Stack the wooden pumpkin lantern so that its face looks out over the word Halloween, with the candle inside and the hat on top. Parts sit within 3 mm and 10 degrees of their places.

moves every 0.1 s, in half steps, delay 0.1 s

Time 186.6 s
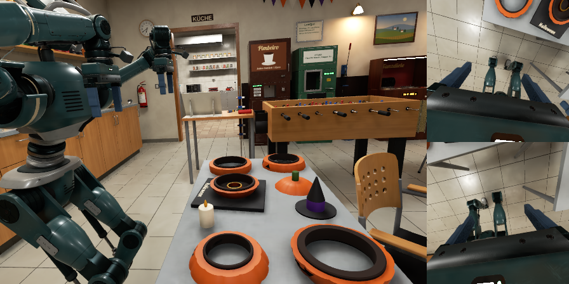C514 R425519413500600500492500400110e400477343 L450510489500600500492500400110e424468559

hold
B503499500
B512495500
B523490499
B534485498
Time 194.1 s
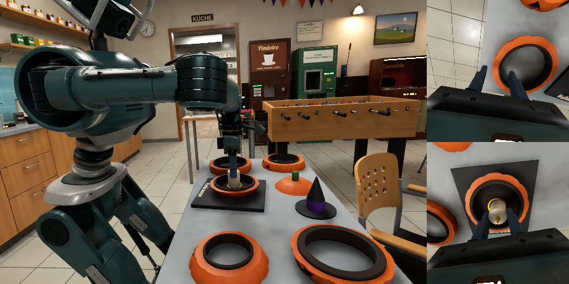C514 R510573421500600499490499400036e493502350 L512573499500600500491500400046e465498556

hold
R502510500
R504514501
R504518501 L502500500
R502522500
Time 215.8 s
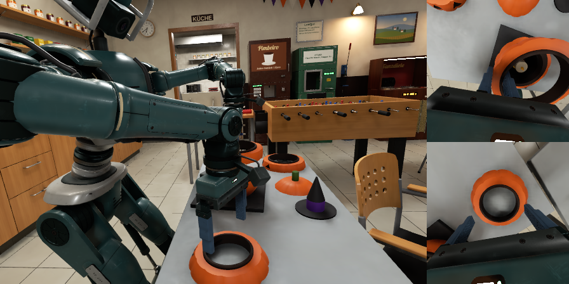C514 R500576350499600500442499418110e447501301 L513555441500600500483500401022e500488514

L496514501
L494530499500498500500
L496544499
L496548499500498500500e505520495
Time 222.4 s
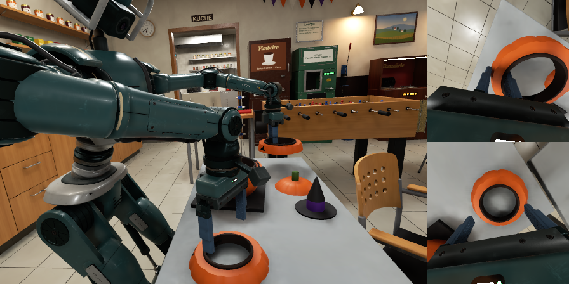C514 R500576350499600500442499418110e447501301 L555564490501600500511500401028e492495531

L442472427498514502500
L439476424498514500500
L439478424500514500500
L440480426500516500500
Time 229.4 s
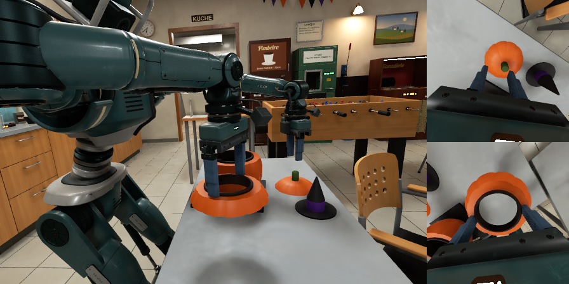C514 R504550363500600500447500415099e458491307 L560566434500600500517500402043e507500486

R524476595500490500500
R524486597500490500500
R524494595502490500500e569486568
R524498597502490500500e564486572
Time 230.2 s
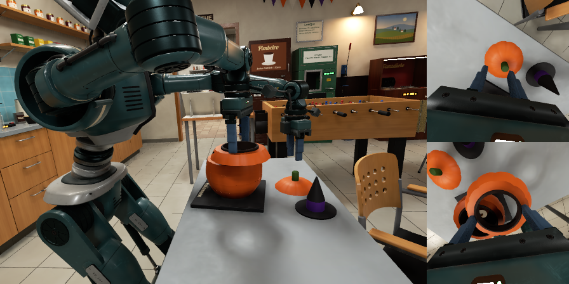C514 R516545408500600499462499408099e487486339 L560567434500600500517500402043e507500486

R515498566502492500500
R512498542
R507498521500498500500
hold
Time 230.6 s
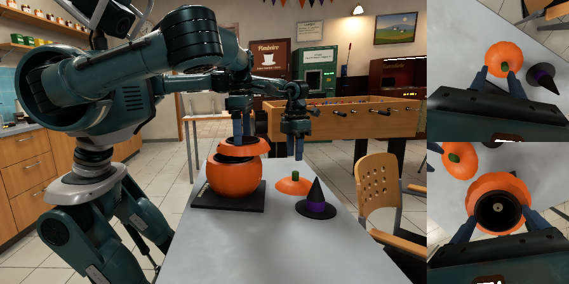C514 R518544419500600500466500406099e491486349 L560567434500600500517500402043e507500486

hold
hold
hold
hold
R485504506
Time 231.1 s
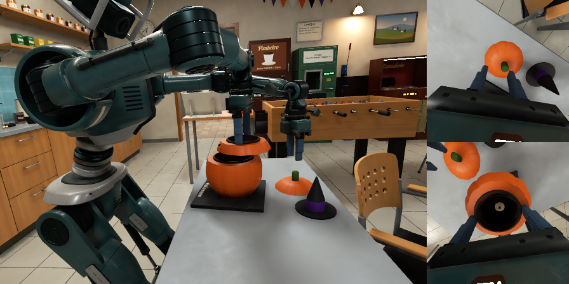C514 R518545419500600500466500406099e491486349 L560567434500600500517500402043e507500486

R470508511
R464512514
R468516512502500500500
R479522507
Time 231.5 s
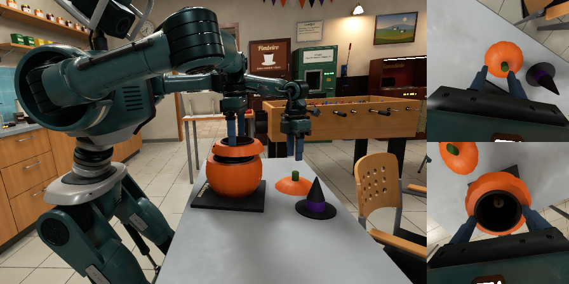C514 R512547421500600500466500406099e491487349 L560567434500600500517500402043e507500486

R492524502
R500520500
R500514502
R500508502
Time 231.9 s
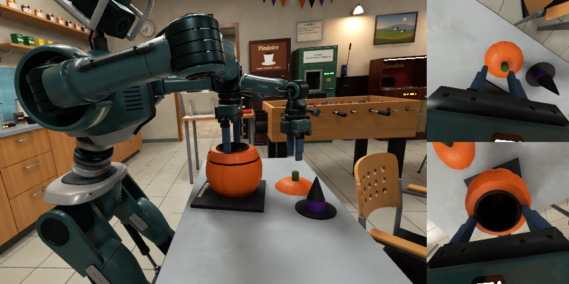C514 R510552422500600501466501406099e492489349 L560567434500600500517500402043e507500486

R500502500
hold
hold
R500500500500500500511
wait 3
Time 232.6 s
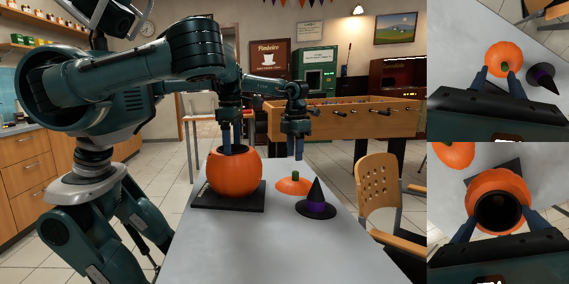C514 R510552422500600501466501406099e492490349 L560567434500600500517500402043e507500486

R500498500
hold
hold
hold
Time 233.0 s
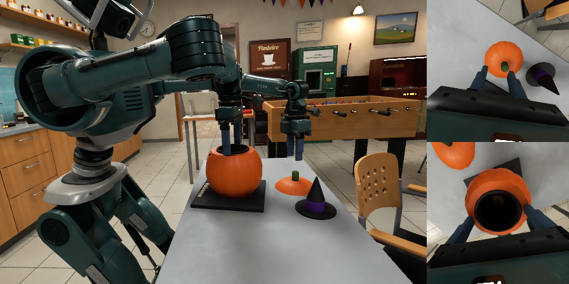C514 R510552422500600501466501406110e492489349 L560567434500600500517500402043e507500486

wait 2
R502490498
R503472497
R521466483500500500460e494480493
R546476461500500500460e489484478
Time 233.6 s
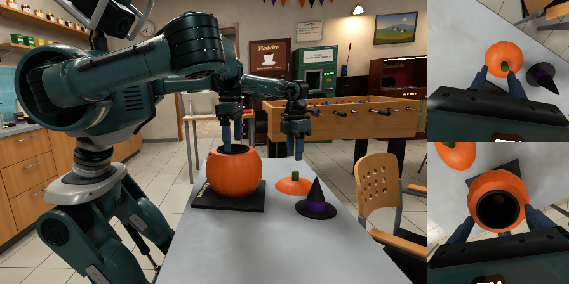C514 R512547420500600501466501406106e491487348 L560566434500600500517500402043e507500486

R565496444500500500462
R572512438
R576520437
R576524437
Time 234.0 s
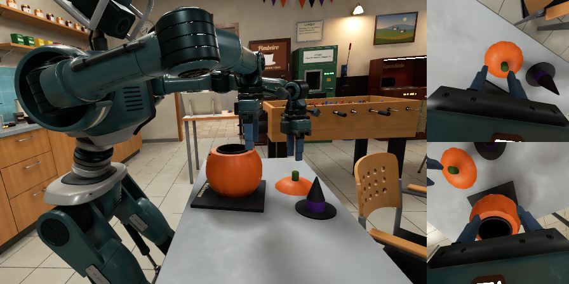C514 R528549407500600501466501406070e489489342 L560567434500600500517500402043e507500486

R576524437
R575524435
R575524435
R574524438
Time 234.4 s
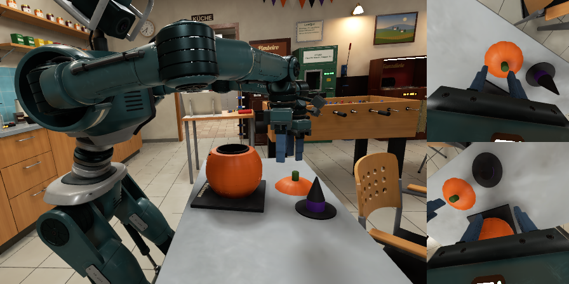C514 R544554392499600501466500406068e489494341 L560567434500600500517500402043e507500486

R572524440
R571524443
R557526454
R533530474
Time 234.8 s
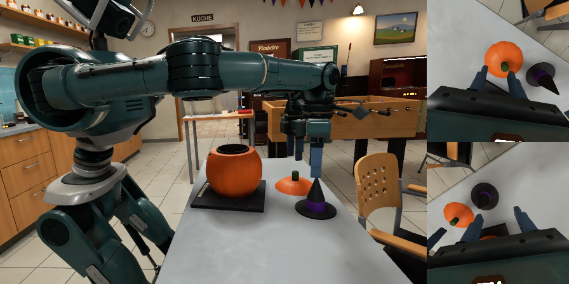C514 R559560380499600501466500406068e492499346 L560567434500600500517500402043e507500486

R513524493 L499506494
R502512500 L498516484
L499522478
L499522478
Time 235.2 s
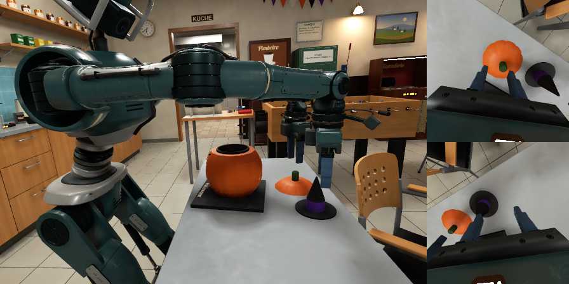C514 R560563378499600500466500406068e492500347 L560570431500600500517500402043e506502483

L498518484
hold
hold
hold
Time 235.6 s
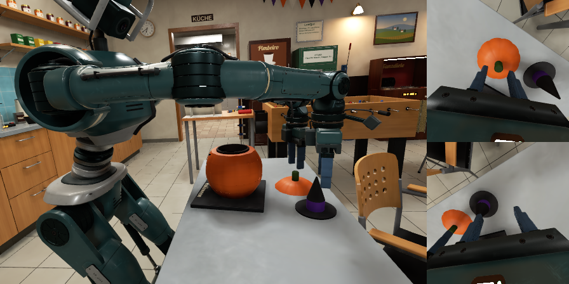C514 R560563378500600500466500406068e492500347 L560572429500600500517500402043e506504481

L500514498
L497530495
L495542495
L498542498
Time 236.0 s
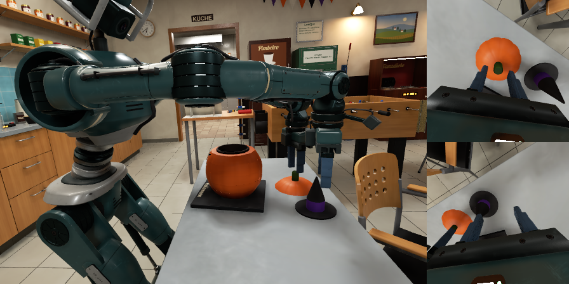C514 R560563378500600500466500406068e492500347 L559578428500600500517500402043e506507480

L500536500
L502524500
L500512500
hold
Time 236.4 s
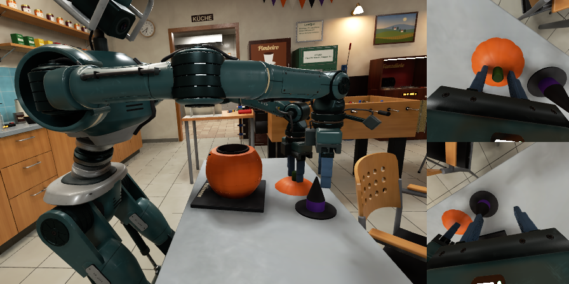C514 R560563378500600500466500406068e492500347 L559583428500600500517500402043e506510479

L500500502502500500500
L500500500502500500469
hold
hold
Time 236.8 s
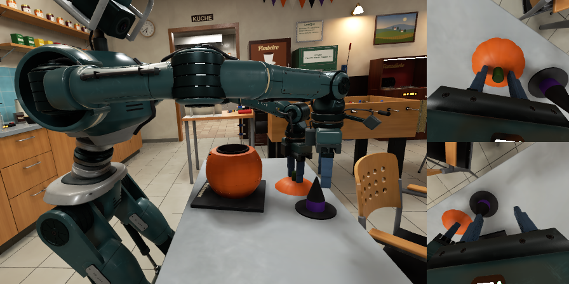C514 R560563378500600500466500406068e492500347 L559583429500600500517500402043e506510478

hold
hold
hold
hold
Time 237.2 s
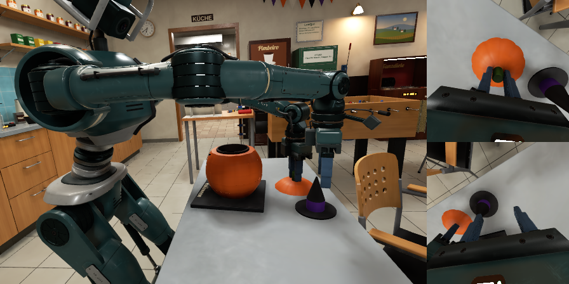C514 R560563378500600500466500406068e492500347 L559583428500600500517500402021e506510478

hold
L500496502
L500480500
L500458500
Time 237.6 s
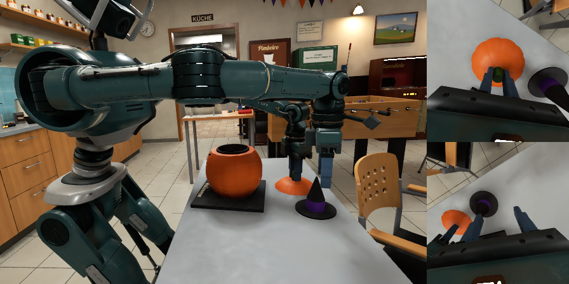C514 R560563378500600500466500406068e492500347 L559580428500600500517500402021e506509479

L500432500
L500412500
L495402497
L487402497498498500500e500438516
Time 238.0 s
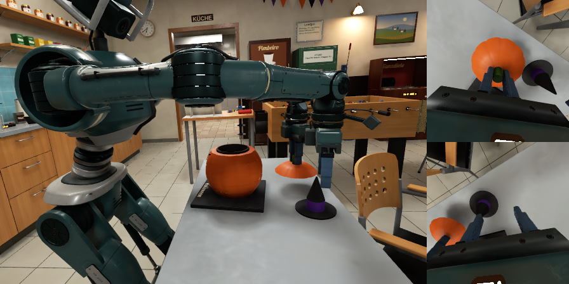C514 R560563378500600500466500406068e492500347 L559563428500600500517500402021e506499482

L472408496498494500500e498440525
L455416494500490500500
L436430490500488500500
L421444487500486500500
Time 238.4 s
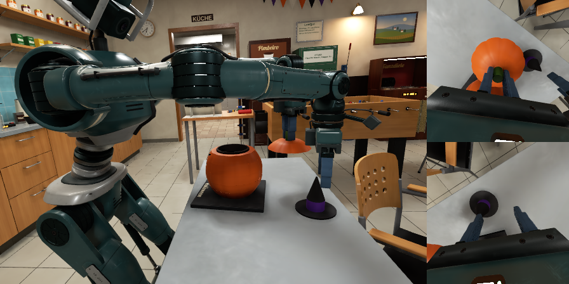C514 R560563378499600500466500406068e492500347 L549545427501600500524500403021e505487489

L413460487500484502500
L409470486500482502500
L408476484498482502500
L415480487498482500500
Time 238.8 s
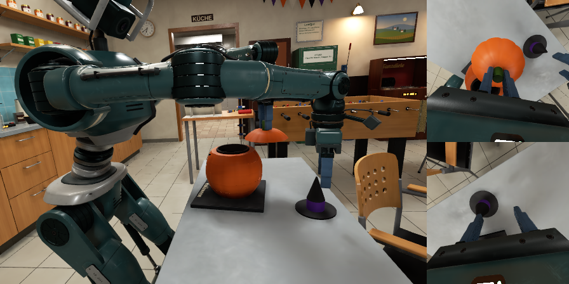C514 R560563378499600500466500406068e492500347 L529537425500600500536500407021e503480496

L442500491500488500500
L470516495500494502500e498496502
L489516496
L498506498
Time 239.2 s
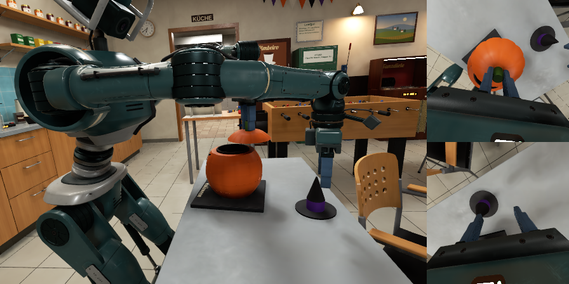C514 R560563378500600500466500406068e492500347 L521539423500600500542500409021e503478497

hold
hold
L481500496
L459502493
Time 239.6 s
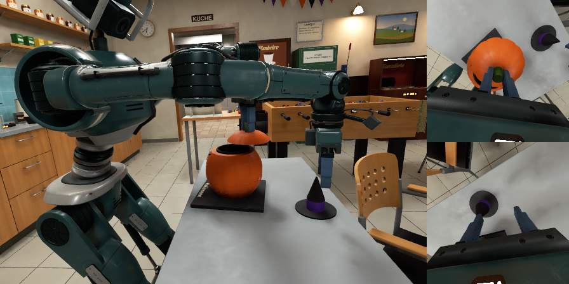C514 R560563378499600500466500406068e492500347 L518539423500600500542500409021e503478497

L445504492
L445508492
L464516494
L485524497
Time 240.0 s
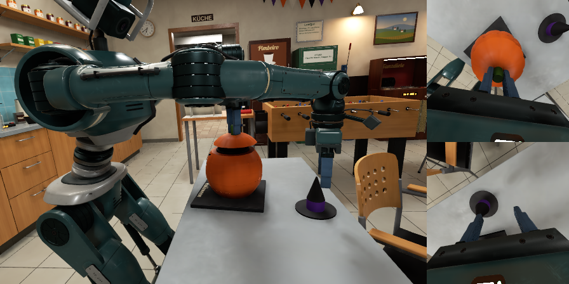C514 R560563378500600500466500406068e492500347 L508542422500600500542500409021e502478497

L496524499
L500518500
hold
L500502500
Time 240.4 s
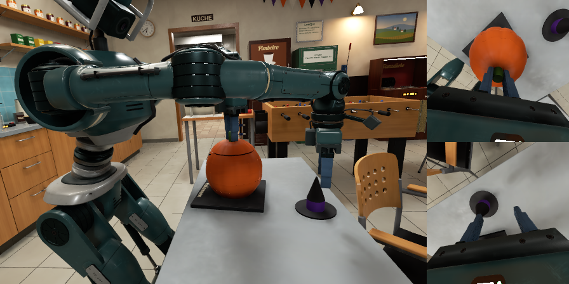C514 R560563378500600500466500406068e492500347 L508545422500600500542500409021e503480497

hold
hold
R502496518 L500500500
R505490538 L500502500500500500519
R505486558
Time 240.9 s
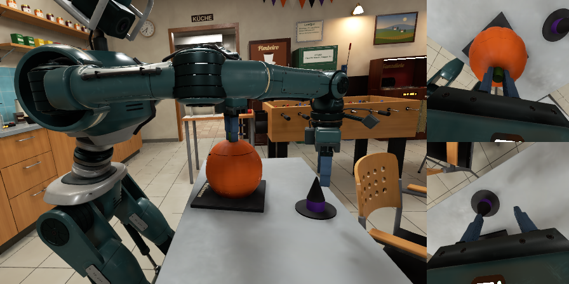C514 R561562384500600500466500406068e493500350 L508546422500600500542500409032e503480496

R506486569
R504502552
R502518526 L500496500
R500518508 L500478502
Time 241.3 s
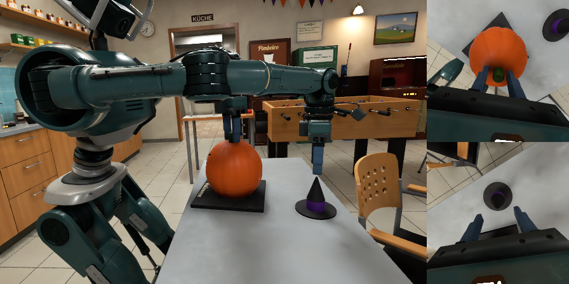C514 R561562393500600500466500406068e495501359 L508545422500600500542500409040e503480496

L500460510500500500540
R500500500500500498500 L504460542500500500540
L506470579500500500540e478484575
L508486599500500500540e472492593
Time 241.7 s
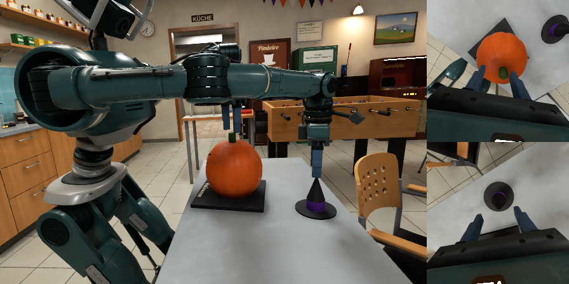C514 R562563393500600500466500406068e495501359 L509538431500600500542500409062e500476506

L508498605500500500540e467506598
L508502605500500502539e462516595
L508502607e454516593
L508502605502500500500e450518585
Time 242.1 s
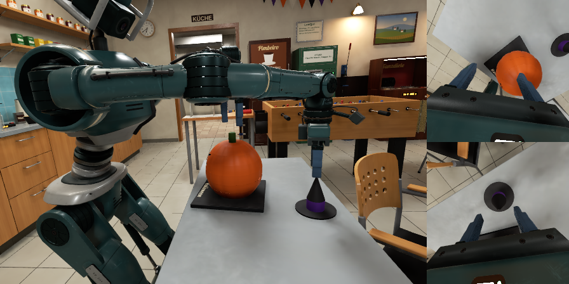C514 R562563394500600500466500406068e495501359 L511537454499600499542500409098e491479528

L506502607e443520583
L506504605e439520576
L508502597
L505502575
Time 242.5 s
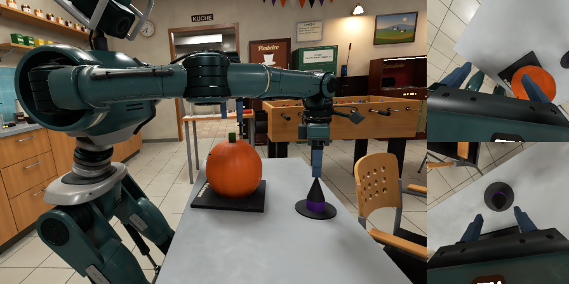C514 R562563394500600500466500406068e495501359 L513538479500600500542500409110e478484545

L503502551
L503500524
L501500506
L500500500
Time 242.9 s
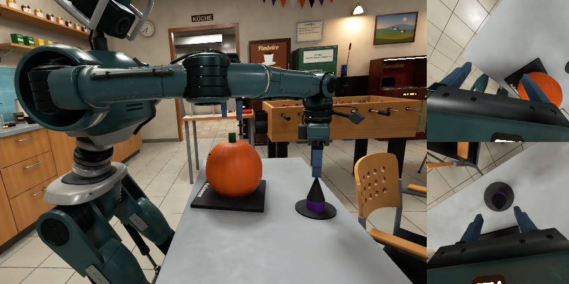C514 R562563394500600500466500406068e495501359 L513538484500600500542500409110e474486548

hold
R500502500
R500518498
R501538496
R503560495
R503572495
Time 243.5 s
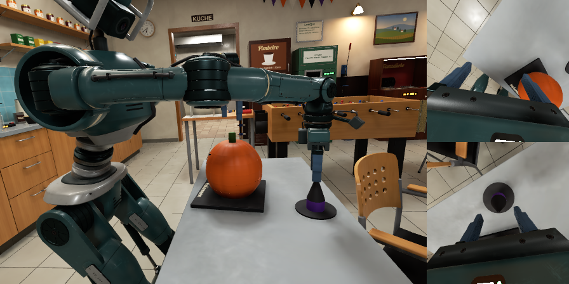C514 R562569393500600500466500406068e495505359 L513538484500600500542500409110e474486548

R502572498
R502560498
R500542500
R500530500
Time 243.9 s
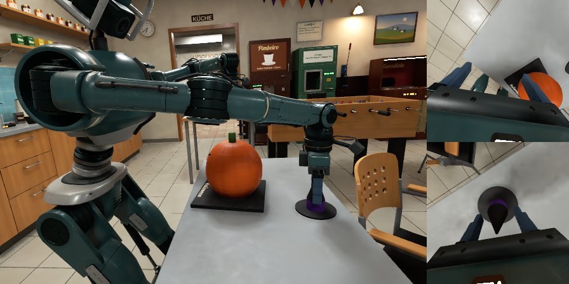C514 R562583392500600500466500406068e495512362 L513538484500600500542500409110e474486548

R500514500
R500504500
hold
R500500500500502500470
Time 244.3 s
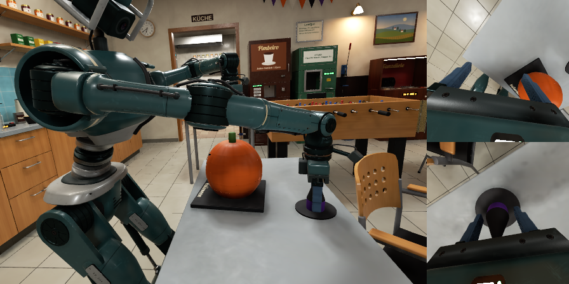C514 R562586392500600500466500406068e495513363 L513538484500600500542500409110e474486548

R500500500
hold
hold
hold
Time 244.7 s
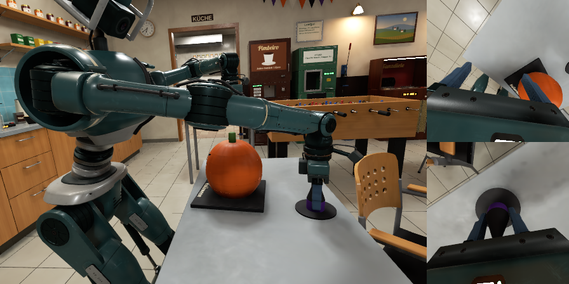C514 R562586392500600500465500406044e495513363 L513538484500600500542500409110e474486548

hold
R500496500
R500480500500500500492
R498460500
R493436504
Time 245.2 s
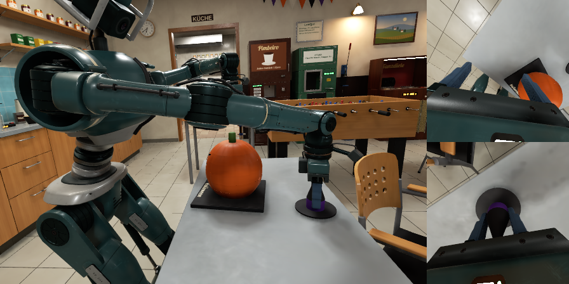C514 R562583392500600500465500406044e495511361 L514538484500600500542500409110e474486548

R487418507
R476408512
R465412518500498502500
R454418525e491444471
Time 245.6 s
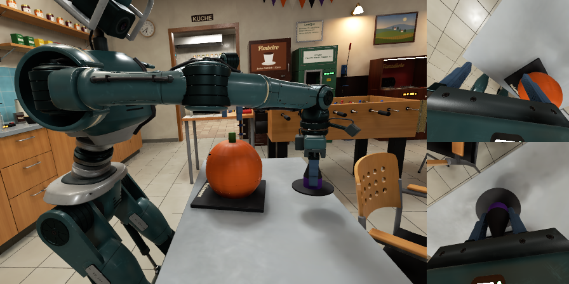C514 R558565395501600500465500406043e494500354 L513538484500600500542500409110e474486548

R446426531e490448474
R438432533
R432438536
R431442538
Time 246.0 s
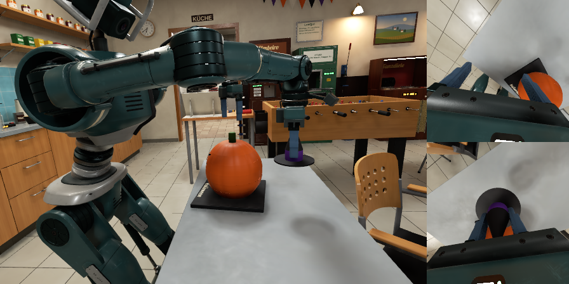C514 R546549401501600500466500406043e492490348 L513538484500600500542500409110e474486548

R433442538
R436444535
R440448532
R454462525
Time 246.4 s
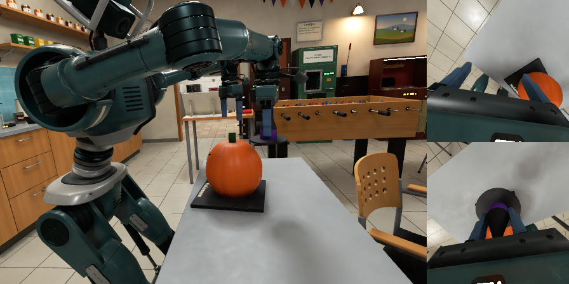C514 R529535411501600500466501406043e490483347 L513538484500600500542500409110e474486548

R471474517
R486488509
hold
R500500500
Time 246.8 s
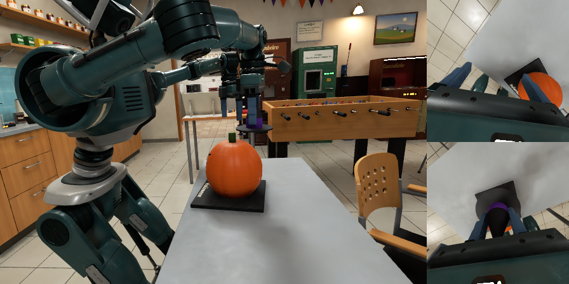C514 R526531413500600501466501406043e489481347 L513538484500600500542500409110e474486548

hold
R498500500
R484500510
R465502518
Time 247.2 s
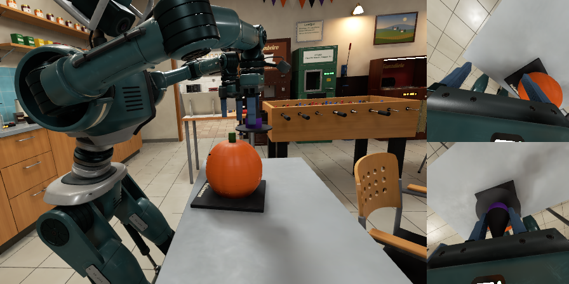C514 R524531414500600501466501406043e489481347 L514538484500600500542500409110e474486548

R447502529
R440502534
R449506528
R467510518
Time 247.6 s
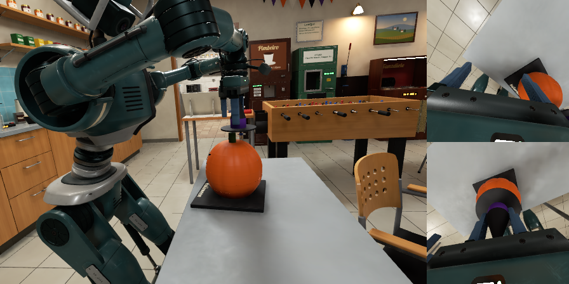C514 R513532420501600500466501406043e489480349 L513538484500600500542500409110e474486548

R485512507
R495516503
R500518500e500500500
R500520500
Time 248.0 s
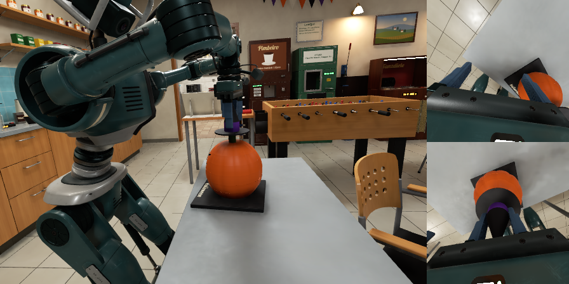C514 R511536422500600501466501406043e490480349 L513538484500600500542500409110e474486548

R500524500
R500532500
R500528500
R500518500
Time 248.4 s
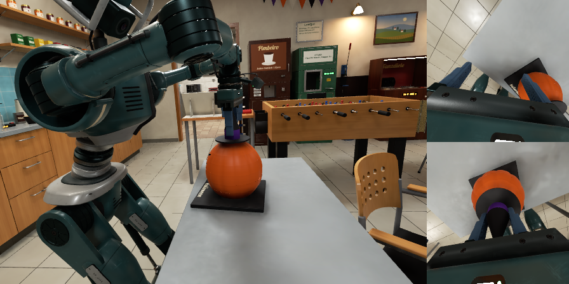C514 R511542422500600500466501406043e490483349 L514538484500600500542500409110e474486548

R500508500
hold
hold
R500502500500500500520
hold
